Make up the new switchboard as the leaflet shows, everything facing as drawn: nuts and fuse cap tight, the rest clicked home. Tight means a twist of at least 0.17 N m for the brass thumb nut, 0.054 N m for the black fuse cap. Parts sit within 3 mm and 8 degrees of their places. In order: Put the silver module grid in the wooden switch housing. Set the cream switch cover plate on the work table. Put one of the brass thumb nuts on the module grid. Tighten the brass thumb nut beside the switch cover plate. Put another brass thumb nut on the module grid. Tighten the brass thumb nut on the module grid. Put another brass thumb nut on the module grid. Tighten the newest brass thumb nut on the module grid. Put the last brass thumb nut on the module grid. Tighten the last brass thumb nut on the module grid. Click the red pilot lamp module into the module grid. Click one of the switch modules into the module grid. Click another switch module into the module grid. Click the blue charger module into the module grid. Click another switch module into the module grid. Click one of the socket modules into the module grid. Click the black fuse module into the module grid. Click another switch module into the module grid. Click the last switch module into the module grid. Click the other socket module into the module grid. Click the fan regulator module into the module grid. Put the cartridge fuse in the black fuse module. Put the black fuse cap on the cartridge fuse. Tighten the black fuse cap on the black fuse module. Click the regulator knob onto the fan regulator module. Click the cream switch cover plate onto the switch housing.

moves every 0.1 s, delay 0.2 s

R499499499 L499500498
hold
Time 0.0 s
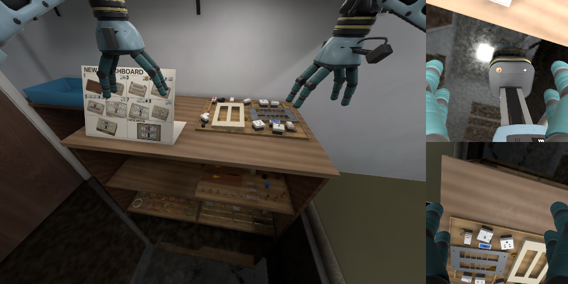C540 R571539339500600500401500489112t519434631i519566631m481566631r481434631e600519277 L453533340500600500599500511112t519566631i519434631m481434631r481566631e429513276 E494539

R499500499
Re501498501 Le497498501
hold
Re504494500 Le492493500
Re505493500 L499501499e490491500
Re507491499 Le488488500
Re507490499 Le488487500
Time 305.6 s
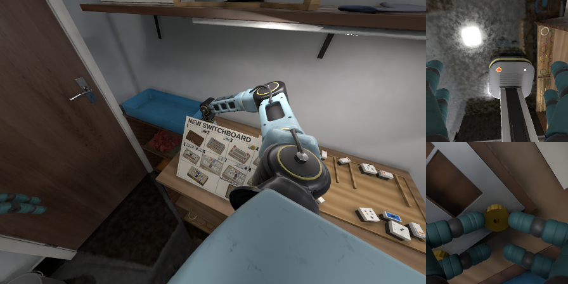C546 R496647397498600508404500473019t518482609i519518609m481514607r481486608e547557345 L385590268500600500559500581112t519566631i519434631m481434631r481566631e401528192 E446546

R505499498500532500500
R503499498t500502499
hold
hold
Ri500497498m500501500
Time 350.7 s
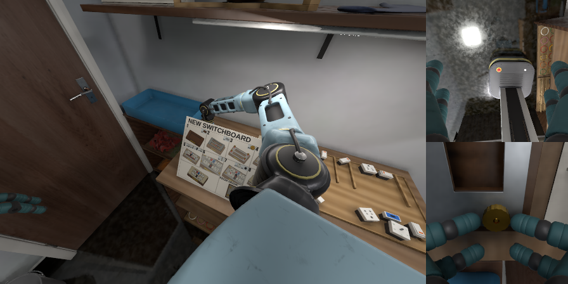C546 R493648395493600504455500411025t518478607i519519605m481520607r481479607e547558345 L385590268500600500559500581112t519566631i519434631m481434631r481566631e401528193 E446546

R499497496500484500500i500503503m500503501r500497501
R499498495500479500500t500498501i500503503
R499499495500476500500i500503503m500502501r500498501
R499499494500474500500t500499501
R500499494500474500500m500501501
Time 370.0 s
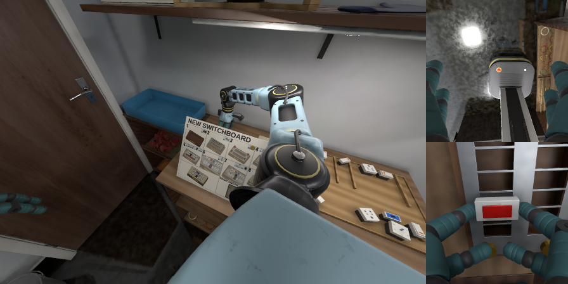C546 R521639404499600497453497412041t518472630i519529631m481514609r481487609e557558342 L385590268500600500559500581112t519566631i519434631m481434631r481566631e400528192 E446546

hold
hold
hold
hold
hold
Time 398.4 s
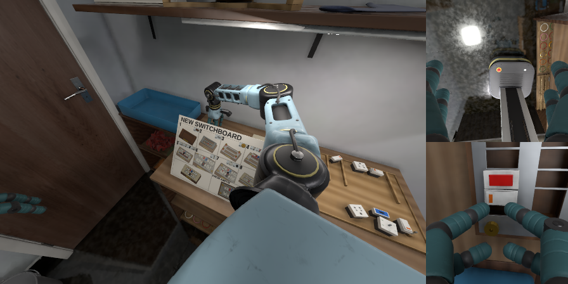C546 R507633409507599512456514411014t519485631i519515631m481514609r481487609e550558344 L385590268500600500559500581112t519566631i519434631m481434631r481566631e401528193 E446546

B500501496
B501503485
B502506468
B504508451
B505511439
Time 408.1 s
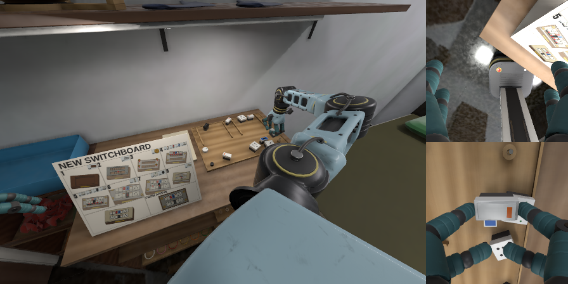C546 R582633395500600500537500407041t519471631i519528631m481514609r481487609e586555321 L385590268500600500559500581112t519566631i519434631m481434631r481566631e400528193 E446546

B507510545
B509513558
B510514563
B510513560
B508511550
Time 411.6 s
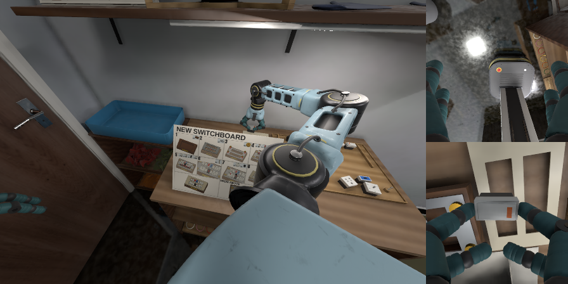C546 R551626394501600500596499474041t519471631i519528631m481514609r481487609e583554325 L385590268500600500559500581112t519566631i519434631m481434631r481566631e400528193 E446546

R441496503500446500500
R441496504500447500500
R441497505500447499500
R440496506500447499500
R439497507501447500500
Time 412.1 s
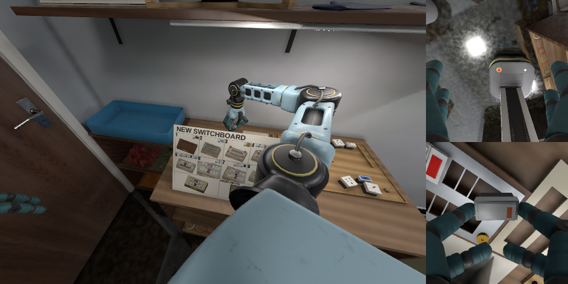C546 R528625395502600500589498545041t519471631i519528631m481514609r481487609e573555333 L385590268500600500559500581112t519566631i519434631m481434631r481566631e400528193 E446546

R439497508501447500500
R443500507501452500500
R451504506501458500500e460503515
R466512504501471500500e469502510
R481518502
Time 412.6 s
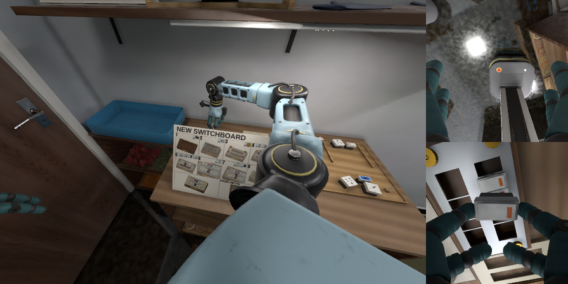C546 R504625399502600502538498593041t519471631i519528631m481514609r481487609e558557342 L385590268500600500559500581112t519566631i519434631m481434631r481566631e401528192 E446546

R493516500
hold
hold
hold
hold
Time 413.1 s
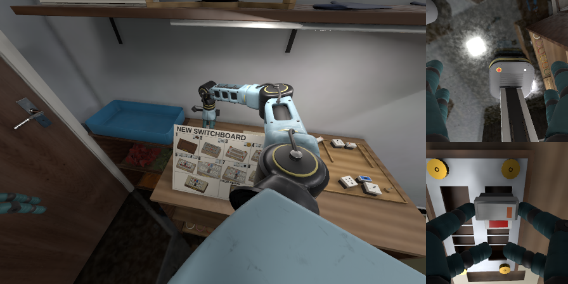C546 R498630400501600502519497598041t519471631i519528631m481514609r481487609e549558344 L385590268500600500559500581112t519566631i519434631m481434631r481566631e401528192 E446546

R500505501
R501511503
R501514502
R501513501
R500508499500500500500
hold
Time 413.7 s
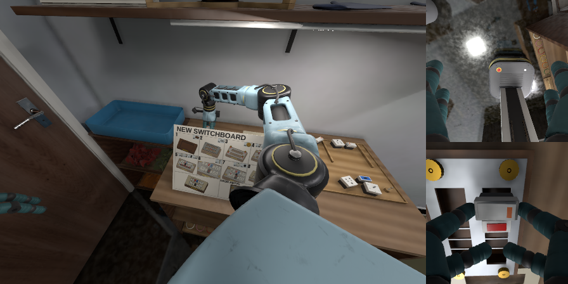C546 R498633401501600503519497598041t519471631i519528631m481514609r481487609e548559345 L385590268500600500559500581112t519566631i519434631m481434631r481566631e401528192 E446546

hold
hold
R501503499
R501506499500499500500
R501509498
R500510498
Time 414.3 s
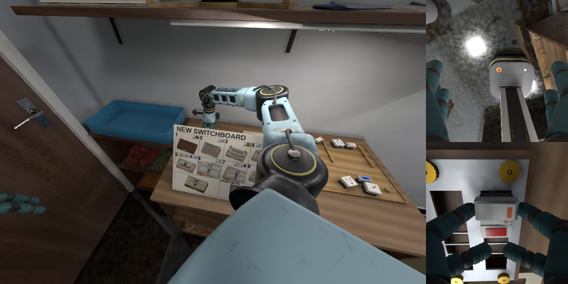C546 R498636401501600502519497598041t519471631i519528631m481514609r481487609e547560345 L385590268500600500559500581112t519566631i519434631m481434631r481566631e401528192 E446546

R500509498
R500508499
R500506499
hold
hold
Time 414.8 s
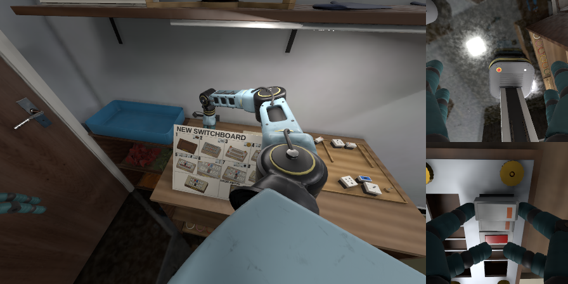C546 R498639401501600502518497598041t519471631i519528631m481514609r481487609e546561345 L385590268500600500559500581112t519566631i519434631m481434631r481566631e401528193 E446546

hold
hold
hold
Rt500495500i500507500
Rt500492500i500511500
Rt500490500i500512500
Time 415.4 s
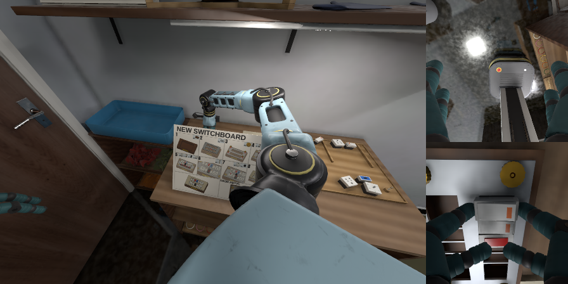C546 R498640401501600502518497598041t519471631i519528631m481514609r481487609e546561345 L385590268500600500559500581112t519566631i519434631m481434631r481566631e401528193 E446546

Rt500496500i500506500
R501498498t500502500i500499500
Ri500495500
Rt500504500
hold
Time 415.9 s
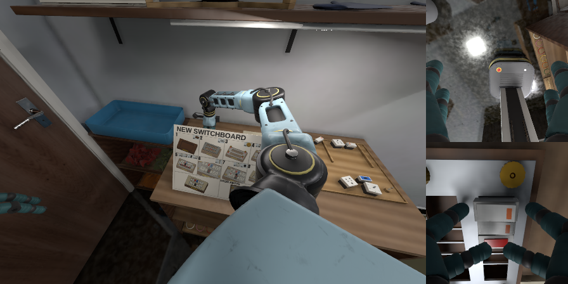C546 R498641401501600502518498598058t519463631i519538631m481514609r481487609e546561345 L385590268500600500559500581112t519566631i519434631m481434631r481566631e401528192 E446546

Ri500498500
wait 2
R500491499
R500483498501500500500
R500481498504501500500
R501485497507501500500
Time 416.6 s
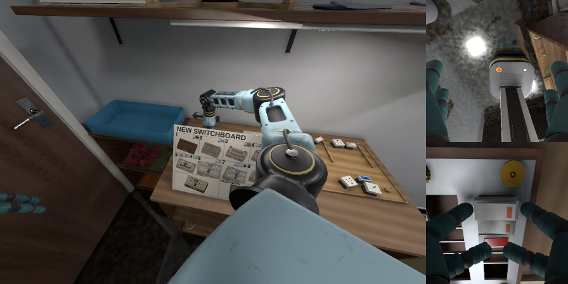C546 R498640401501600502518497598050t519467631i519533631m481514609r481487609e546561345 L385590268500600500559500581112t519566631i519434631m481434631r481566631e401528192 E446546

R501491497507501500500
hold
hold
hold
hold
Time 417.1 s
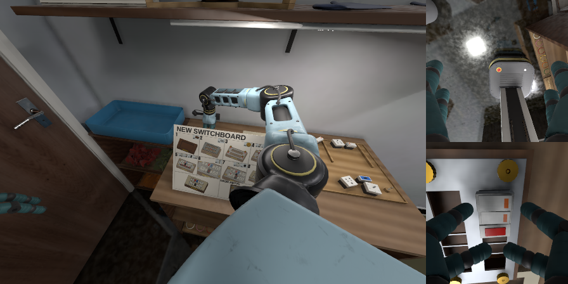C546 R498635401501600509519491598050t519467631i519533631m481514609r481487609e551559344 L385590268500600500559500581112t519566631i519434631m481434631r481566631e401528193 E446546

Rt500507500i500492500
R500499498t500515501i500490501
Rt500515500
Rt500512500i500490500
Ri500490499
hold
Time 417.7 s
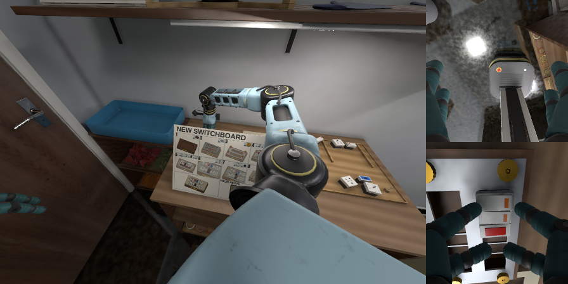C546 R498635401502600509520490598030t519479631i519525632m481514609r481487609e551559344 L385590268500600500559500581112t519566631i519434631m481434631r481566631e401528192 E446546

hold
hold
hold
R500503499
R501506499
R501508499
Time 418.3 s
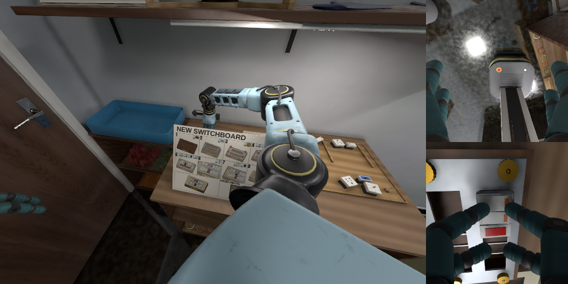C546 R498635401502600509519490598015t519485631i519516631m481514609r481487609e551559344 L385590268500600500559500581112t519566631i519434631m481434631r481566631e401528192 E446546

R501507499
R500507499
R500508499t500499501
R500510499i500499501
R500510499500500499500t500498501i500498501
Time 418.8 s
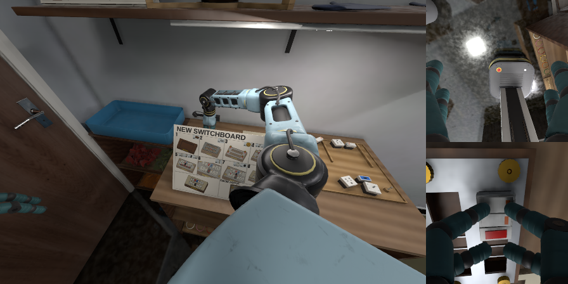C546 R498637401501600510520490598014t519485631i519516631m481514609r481487609e550560345 L385590268500600500559500581112t519566631i519434631m481434631r481566631e400528193 E446546

R500509499502500499500t500497501
R500507499504500498500t501496501i500498501
Rt500499500i500500499
Rt501498501
R501506501496500500500t501497502i500499498
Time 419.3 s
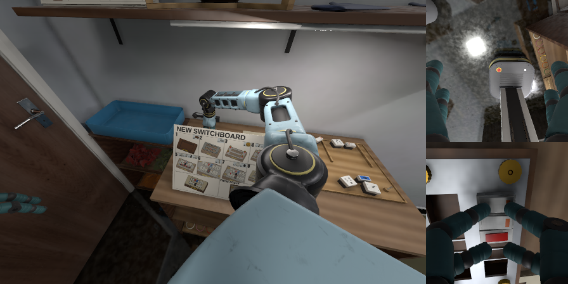C546 R498639401501599512520488597014t518486631i519516632m481514609r481487609e550560345 L385590268500600500559500581112t519566631i519434631m481434631r481566631e400528194 E446546

R501506502492500501500t501495503
R501506502492500501500t501492504i500499500
Rt501490504i500500501
Rt502489504
R500506499499500499500t502489504i500503502
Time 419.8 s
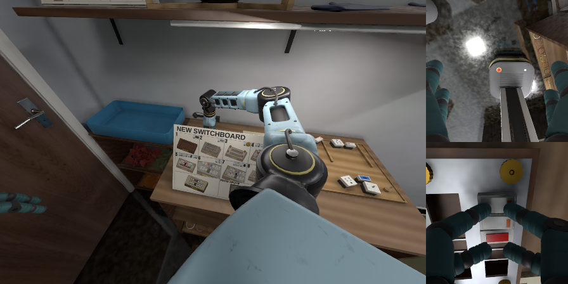C546 R498639401500600507519493598012t519486631i519514630m481514609r481487609e549561345 L385590268500600500559500581112t519566631i519434631m481434631r481566631e400528194 E446546

Rt502488504i500504503
Rt501488503i500505503
Rt501487502i500506503
Rt500488501i500508503
R500503499
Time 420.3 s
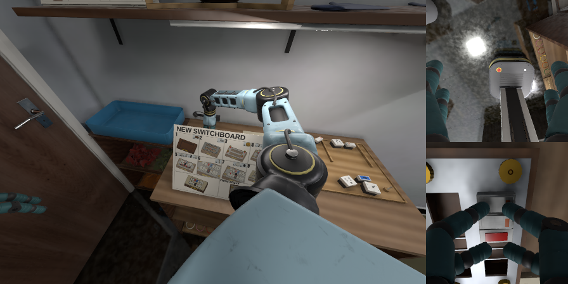C546 R498638402500600505520495598013t519484632i519513631m481514609r481487609e548561345 L385590268500600500559500581112t519566631i519434631m481434631r481566631e400528194 E446546

R500495499t499507498i500502500
R500488500i500503500
R500482500i500504500
R501481498i500501500
Ri500499500
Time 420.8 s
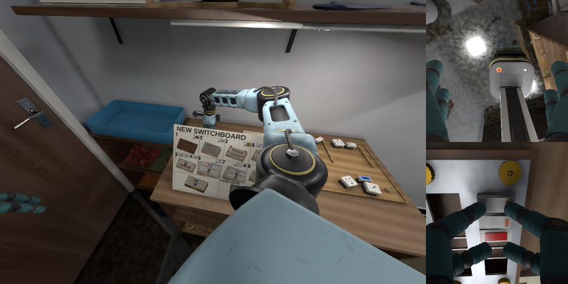C546 R498637401501600505520495598017t519483632i519516631m481514609r481487609e549560344 L385590268500600500559500581112t519566631i519434631m481434631r481566631e401528193 E446546

hold
hold
R500499499
R500499499
B499500499
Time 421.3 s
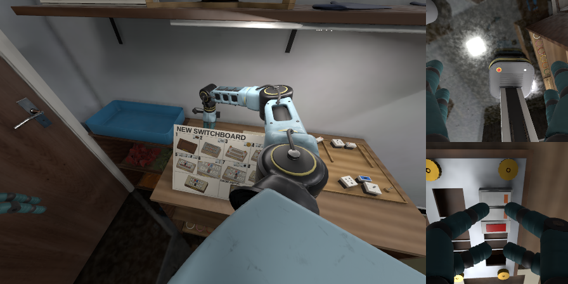C546 R498633401501600505519495598015t518484631i519516631m481514609r481487609e550559344 L385589268500600500559500581112t519566631i519434631m481434631r481566631e401528193 E446546

B493497490
B483492473
B471487455
B462484442
B458483437
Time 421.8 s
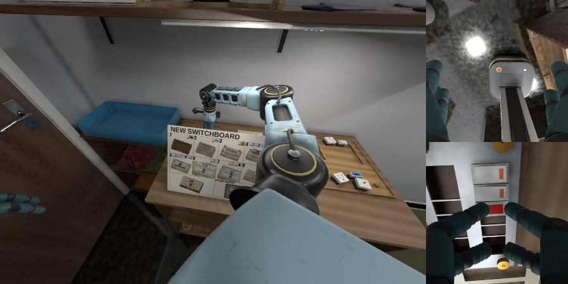C546 R499633401502600505519495598015t518484631i519516631m481514609r481487609e549559345 L386590268501600500559500581112t519566631i519434631m481434631r481566631e402528191 E446546

B460484439
B467486450
B478490466
hold
hold
